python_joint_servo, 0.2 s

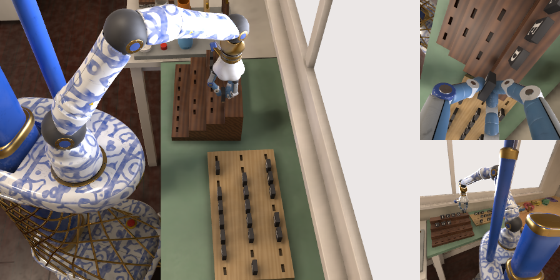R joints -32 31 19 91 -9 64 33, 388 349 193, -7 -2 -100, 94 34 -7, 7, tips 0 -16 147, 7 7 144, -5 7 144. Torso joints 519. Base. Camera 638 -535 1218, -19 55 -81, 94 33 1
arm.servo_j([-0.556, 0.533, 0.338, 1.586, -0.151, 1.114, 0.582])
arm.gripper.move(0.007)
arm.move_thumb(0.000, -0.016, 0.147)
arm.move_index(0.007, 0.007, 0.144)
arm.move_middle(-0.005, 0.007, 0.144)
torso.move(0.519)
base.move(0.000, 0.000, 0.000)

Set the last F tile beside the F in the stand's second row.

arm.servo_j([-0.663, 0.566, 0.350, 1.521, -0.150, 1.147, 0.698])
arm.gripper.move(0.000)
arm.move_thumb(0.000, -0.003, 0.141)
arm.move_index(-0.002, -0.001, 0.138)
arm.move_middle(0.003, -0.003, 0.137)
